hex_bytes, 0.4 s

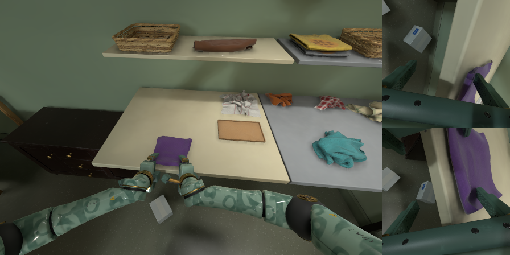R -49 614 331, -28 63 72, 7 -74 67, 110. L -162 615 343, 8 67 74, 6 -74 67, 110. Base. Head 6 46. Camera 1405, 0 72 70, 100 0 0

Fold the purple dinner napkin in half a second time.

8167707AA7078047A600E80676D7A36E68047FC000800800800800800
